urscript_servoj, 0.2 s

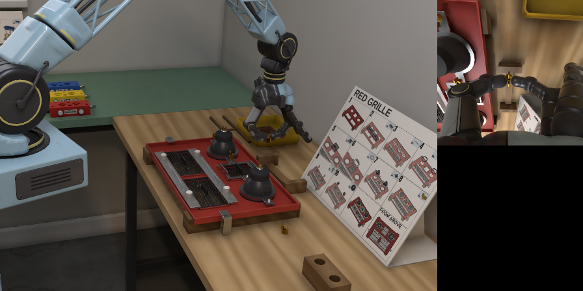R joints -1 46 -1 90 1 43 18, 806 5 49, 2 0 -100, 95 -31 2, 7, tips 0 -18 158, 30 112 167, 0 12 160, -30 111 168. Torso joints 489. Camera -332 -1118 728, 59 70 -41, 78 -62 6
servoj([-0.0202, 0.8094, -0.0179, 1.5659, 0.0127, 0.7497, 0.3131])
rq_move(244)
set_thumb([0.000, -0.018, 0.158])
set_index([0.030, 0.112, 0.167])
set_middle([0.000, 0.012, 0.160])
set_ring([-0.030, 0.111, 0.168])
set_torso([0.489])

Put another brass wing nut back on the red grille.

servoj([-0.0010, 0.7329, -0.0182, 1.7128, 0.0123, 0.6890, 0.2921])
rq_move(251)
set_thumb([0.000, -0.017, 0.157])
set_index([0.030, 0.113, 0.166])
set_middle([0.000, 0.010, 0.158])
set_ring([-0.030, 0.117, 0.164])
